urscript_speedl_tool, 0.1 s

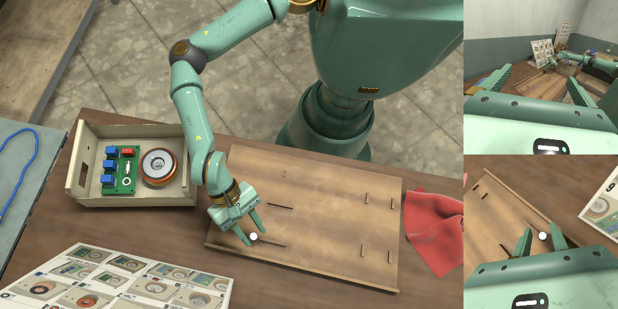R 18 810 141, 45 71 -55, -78 1 -63, 37. L 588 489 297, -91 13 -40, -40 6 92, 110. Camera 892, -4 92 40, 100 4 0

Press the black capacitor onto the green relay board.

speedl(in_tool([-0.062, -0.007, 0.064, 0.00, 0.00, 0.00]), a=5) # right
rq_move(170) # right
speedl(in_tool([0.000, 0.000, 0.000, 0.00, 0.00, 0.00]), a=5) # left
rq_move(0) # left
